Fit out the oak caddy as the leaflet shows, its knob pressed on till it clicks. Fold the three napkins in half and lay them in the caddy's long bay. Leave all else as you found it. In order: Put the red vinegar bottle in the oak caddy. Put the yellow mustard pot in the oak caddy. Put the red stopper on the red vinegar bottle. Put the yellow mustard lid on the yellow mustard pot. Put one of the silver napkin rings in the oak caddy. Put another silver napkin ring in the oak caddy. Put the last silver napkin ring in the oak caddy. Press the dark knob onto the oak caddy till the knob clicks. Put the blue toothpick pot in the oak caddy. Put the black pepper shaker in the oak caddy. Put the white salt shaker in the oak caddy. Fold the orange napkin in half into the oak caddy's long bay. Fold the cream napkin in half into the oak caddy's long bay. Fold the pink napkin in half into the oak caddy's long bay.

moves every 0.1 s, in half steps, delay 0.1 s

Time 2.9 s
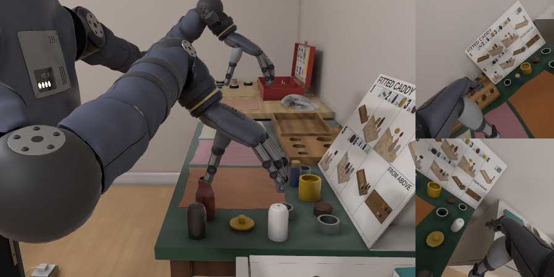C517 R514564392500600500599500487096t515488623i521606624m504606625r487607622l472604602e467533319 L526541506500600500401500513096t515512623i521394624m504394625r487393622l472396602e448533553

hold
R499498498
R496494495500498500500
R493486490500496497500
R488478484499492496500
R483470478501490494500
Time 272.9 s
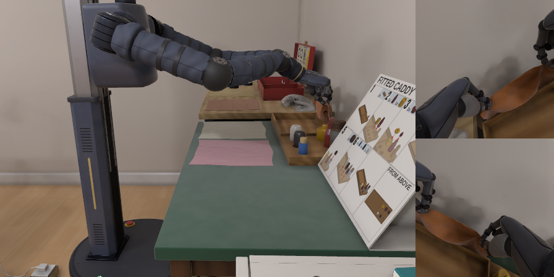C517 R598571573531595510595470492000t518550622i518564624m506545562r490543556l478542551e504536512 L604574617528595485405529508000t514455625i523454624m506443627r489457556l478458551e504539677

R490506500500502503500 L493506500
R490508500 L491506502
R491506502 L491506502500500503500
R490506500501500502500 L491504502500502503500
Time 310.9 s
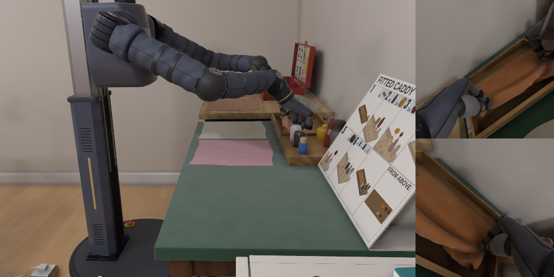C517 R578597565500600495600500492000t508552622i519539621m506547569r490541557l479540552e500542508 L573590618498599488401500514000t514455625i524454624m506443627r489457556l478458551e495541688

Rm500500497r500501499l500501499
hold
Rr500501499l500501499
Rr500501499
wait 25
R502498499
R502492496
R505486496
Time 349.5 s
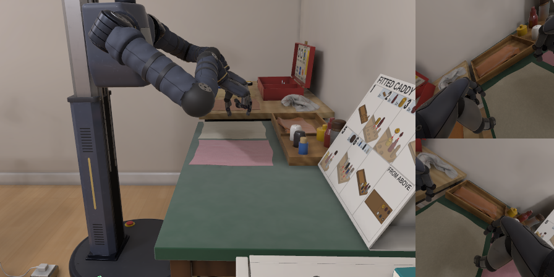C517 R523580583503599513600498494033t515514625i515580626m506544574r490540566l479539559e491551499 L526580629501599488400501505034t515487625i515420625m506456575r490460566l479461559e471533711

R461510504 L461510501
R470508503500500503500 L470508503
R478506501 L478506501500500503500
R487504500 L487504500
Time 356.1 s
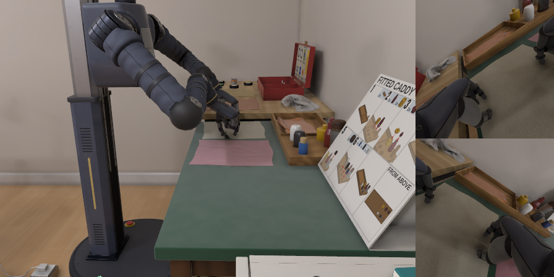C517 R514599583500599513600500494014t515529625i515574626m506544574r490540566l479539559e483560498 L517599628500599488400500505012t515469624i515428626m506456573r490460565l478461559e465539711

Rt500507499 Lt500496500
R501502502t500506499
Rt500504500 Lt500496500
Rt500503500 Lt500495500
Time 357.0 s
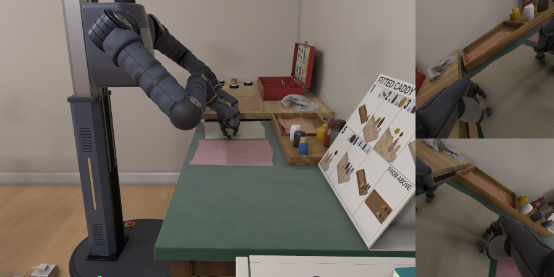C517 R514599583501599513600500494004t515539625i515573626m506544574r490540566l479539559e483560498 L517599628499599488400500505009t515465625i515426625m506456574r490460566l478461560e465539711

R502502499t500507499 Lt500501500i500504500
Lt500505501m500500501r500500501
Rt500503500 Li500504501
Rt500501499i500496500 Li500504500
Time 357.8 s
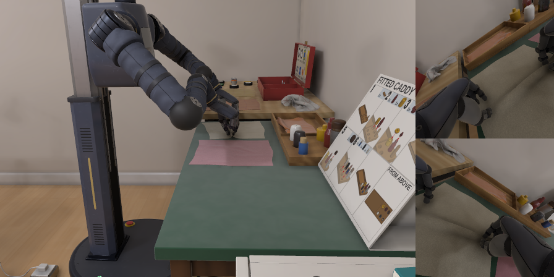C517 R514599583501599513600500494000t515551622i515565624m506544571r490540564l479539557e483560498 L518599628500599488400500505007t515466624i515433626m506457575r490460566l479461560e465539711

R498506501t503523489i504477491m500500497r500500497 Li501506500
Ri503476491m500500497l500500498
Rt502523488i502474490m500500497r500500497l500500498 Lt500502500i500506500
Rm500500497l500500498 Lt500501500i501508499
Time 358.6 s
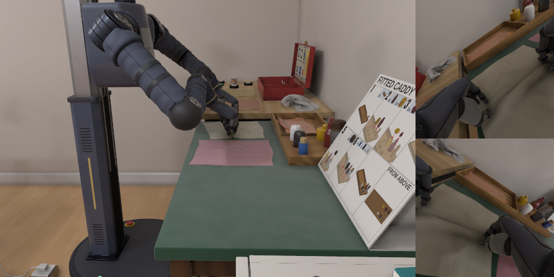C517 R514599584501599513600500494000t515552623i515566625m506545567r490541558l478541552e483560498 L517599628500599488400500505002t515466624i516442625m506457574r490460566l479461559e465539711

Rm500500497r500501499l500501499 Lm500500497r500500497l501500497
Lt500495499m500500497r500500497
Rr499501499 Lm500500497r500500497l501499498
R502504499r499501499 Lm500500497r500500497l500500498
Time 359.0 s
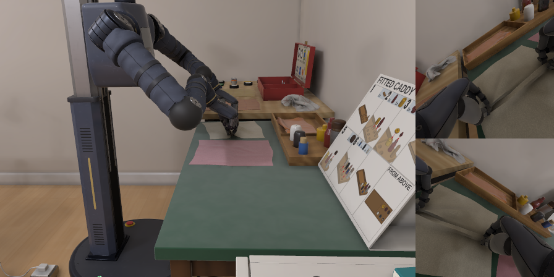C517 R514599584501599513600499494000t515553623i515566625m506546565r490542557l478542551e483560498 L517599628499599488400500505000t516461623i517448624m506456570r490460562l479461556e465539711

Lm500500497r500500497l500500498
Rr500501500 Lt500495499m500500497l500500498
Rm500499498 Lm500500497r500499498l500499498
Li500505498m500500497l500499498
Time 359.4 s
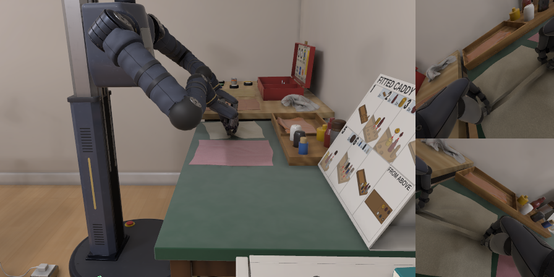C517 R514599584501599513600500494000t515552623i515566625m506546565r490543556l478542551e483560498 L517599628499599488400500505000t516460623i517448624m506456566r491460559l479460553e465539711

Lr499499498
Lm500499498r499499499l500499499
Li501505499l500499499
Lr500498499
Lt501495498
Li501506498
Lt501494498
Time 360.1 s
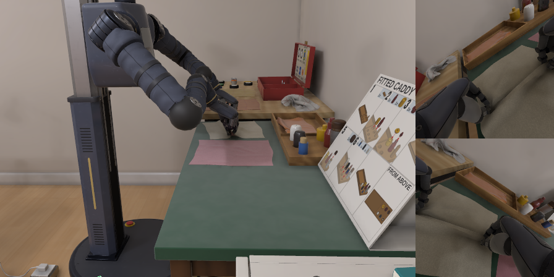C517 R514599584501599513600500494000t515552623i515566625m506546565r490543556l478542551e483560498 L517599628499599488400500505000t515460623i517449624m507455563r490457556l478459551e465539711

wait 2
Rt503522489i504475491 Lt500495498i500504498
Rt502504497i503486496m500499501r500499502l501499502 Lt500505501i499494501m500500502r500501502l500501501
Rt501482502i501504500m500497505r500498506l501499503 Lt500519502i498479502m500501507r500501504l500501503
Rt500465502i500514501m500496507r500498508l500499505 Lt500526501i498472501m500503508r500501506l500501505
Rt500465501i499518501m500499507l500499504 Lt500526500i499474500m500501508r500501504l501501504
Rt499465499i499518500m500501505r500500505 Lt500521499i500481499
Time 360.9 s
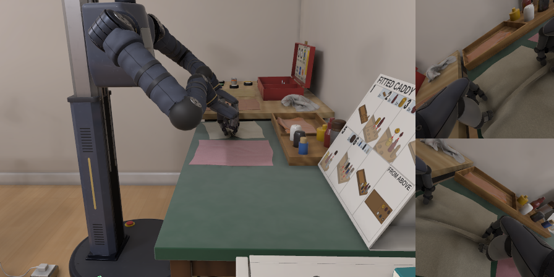C517 R515599583501599513600500494007t516534624i516571625m506542571r490540563l478541555e483560498 L517599628499599488400500505020t515477624i515428625m507457570r490459561l478460555e465539711

Rt499473497i499513499r500500502l500500502 Lt500514499i500487499m500499503r500500502l500500502
Rt499482497i500510499l500500502 Lt499513500i499488500r500500502l500500502
Rt500490499l501499503 Lt499513500i499488500r500500502
Rt500509501i501492500m500500499r500500499l501499501 Lt499500501i499501501r500501503l501501502
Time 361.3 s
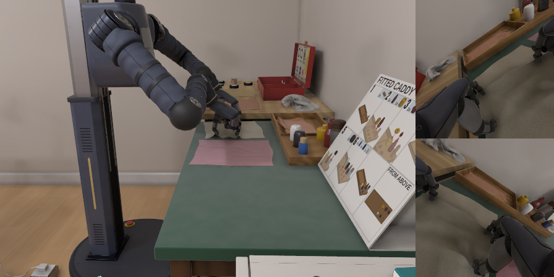C517 R514599583501599513600500494044t515504622i515581624m506544574r490540566l478540558e483560498 L517599628499599488400500505043t515493624i515414625m507457574r490459564l478460558e465539711

Rt501526501i502478498m500500497r500500497l501500498 Lt501485500i501517500m500500498r500500501l501500500
Rt502535497i503469494 Lt501472498i502528497m500500497r500500497l500500498
Rt501529496m500500497r500500497l501500497 Lt502466494i503532493m500500497r500500497l501500497
Rt499492501i498518503m500500502r500500502l500500502 Lt499502501i499493501m500500499r500501500l501500500
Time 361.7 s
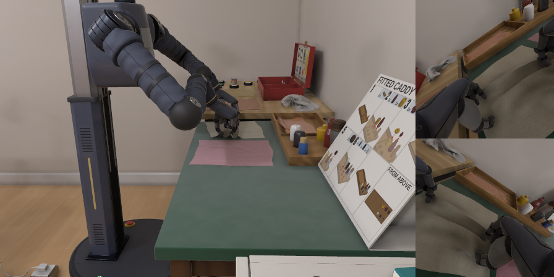C517 R514599583501599513600500494007t516528622i518558621m506544571r490540563l479540557e483560498 L517599628499599488400500505016t516477623i516434623m507457572r490459563l479461557e465539711

Rt498479503i497525505r500500502l500499503 Lt499516502i498480503m500500502r500500502l500500502
Rt498474503 Lr500500502
R497504500t498480501i499511501m500500502r500500502 Lt500514501i500491501m500500503r500500502l500500502
Rt499484500m500500501r500500501 Lt500509500
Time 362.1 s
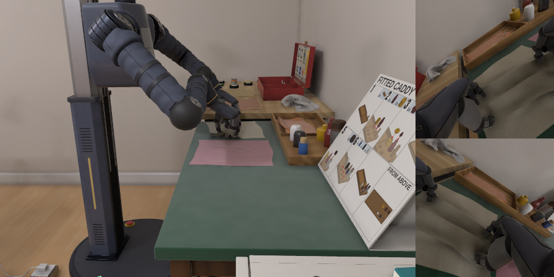C517 R515599583501599513600500494029t516517624i515578625m506544574r490540565l479539559e483560498 L517599628499599488400500505029t515483624i515421625m507457573r490460565l479461558e465539711

Rt499487500i500501501 Lt500508500
Rt499490500 Li500499500
Rt499495500 Lt500501500
Rt499500500 L500504500t500497500
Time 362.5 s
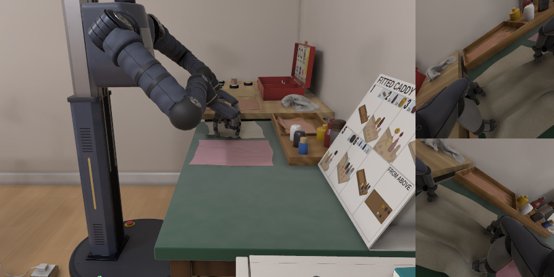C517 R515599583501599513600500494043t515504624i515581626m506544574r490540566l479539559e483560498 L517599628500599488400500505038t515491624i515420626m507457575r490460566l479461559e465539711

Rt499502500 Lt500496500
Rt500504500 L500506500
Rt500505500i500500499 Lt500495500
Rt500507500
R500504500t500507500 Lt500494501
Rt500508500i500499500 L503504500
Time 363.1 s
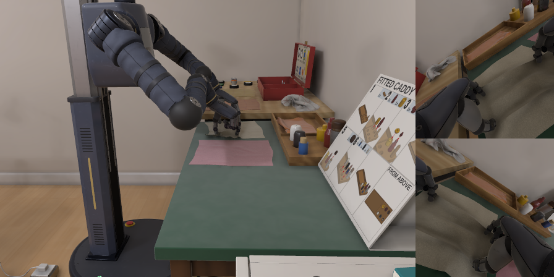C517 R514599583501599513600500494040t515507624i515581625m506544574r490540566l479539559e483560498 L517599628499599488400500505037t515489624i515419625m507457575r490460566l479461559e465539711

Rt500508500 Lt500494500
R502506499t500507500i500498500 Lt500494500
Rt500507500 Lt500493500
R502504499 Li500501500
L503504500t501493499
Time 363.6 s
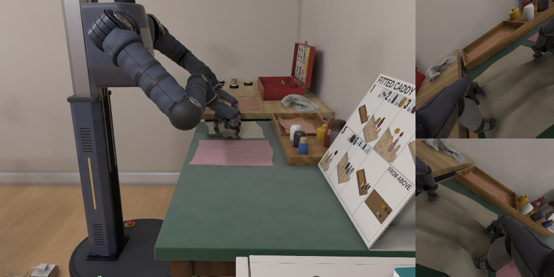C517 R514599583500599513600500494035t515512624i515581625m506544574r490540566l479539559e483560498 L517599628499599488400500505036t515488625i515419625m507457575r490460566l479461559e465539711

Rt499506500i500498501
hold
Rt500505500 Li500501500
R500506500 Li500501500
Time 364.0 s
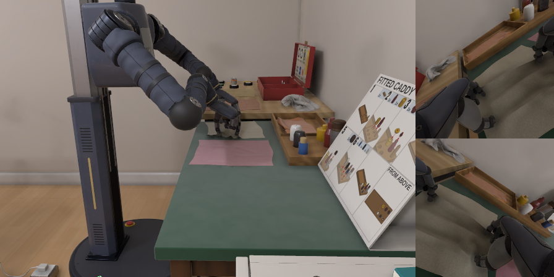C517 R514599583501599513600500494030t514516625i515579626m506544574r490540566l479539559e483560498 L517599628499599488400500505031t515484624i515420625m507457575r490460566l479461559e465539711

Rt500501500 L502506499t500499500
hold
Rt501500500i501500500 Lt500499500
Rt501499500 Lt500501500
Ri501501499
Rt500498499
Rt501498500i500501500 Lt500501500
Rt500497500
Lt500502501
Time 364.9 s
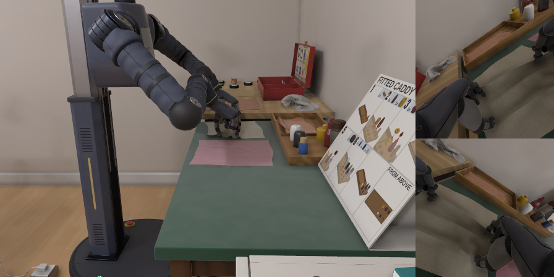C517 R515599583501599513600500494031t515515624i516579625m506544574r490540566l479539559e483560498 L517599628500599488400500505031t515485624i515421625m507457575r490460566l479461559e465539711

Rt500497500i499501500 L500504500i501499500
R498502501t501497500i499502500 L500502500
R498500501t501496500 L501498502500500503500t500503500i500499500
R497494500499500498500t501498500 L503490500
R497488500t500500501 L504482499500500503500
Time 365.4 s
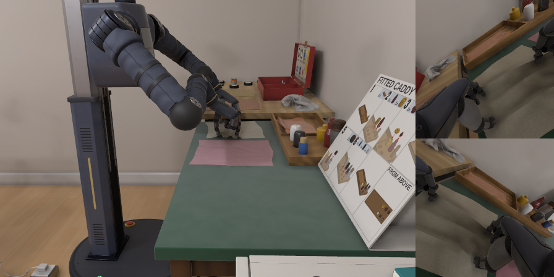C517 R514599583501599513600500494034t516512624i515580625m506544574r490540566l479539559e483560498 L517599628498599488400499505033t515486625i515420625m507457575r490460566l479461559e465539711

R496482501499500496500t499501500 L510478497501500504500
R493478500499500496500 L517478500502500506500t500499500
R490482500498500494500i500499500 L526486498500502507500t500499500
R486488501500500493500 L532494499500500507500
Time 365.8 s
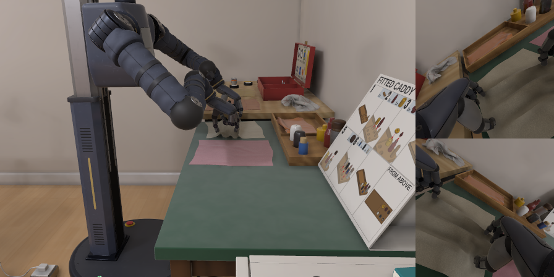C517 R513595583504599512600497494034t515513624i515581625m506544574r490540566l479539559e483560498 L520594628494599488400495505034t515487624i515420625m507457575r490460566l479461559e468537711

R481494501500500493500 L533498498499500506500
R480496500500500490500 L532498499501500504500
R480500500500500490500 L532498499501500504500
R482506499500500493500 L532500499499500506500
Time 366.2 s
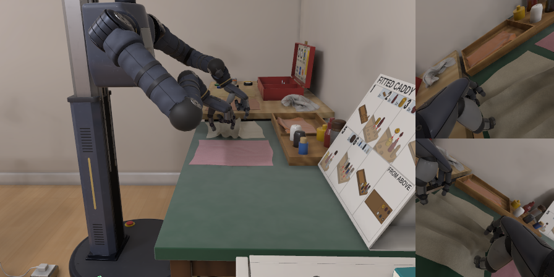C517 R510594583511599512599490494034t515513624i515580625m506544574r490540566l479539559e483561499 L527594628490599488401491506034t515487624i515420625m507457575r490460566l479461559e472538709

R486514501 L526508498501500504500
R493518500e497502500 L522516499
R496518501 L512520499501500502500
R497514500 L504518499
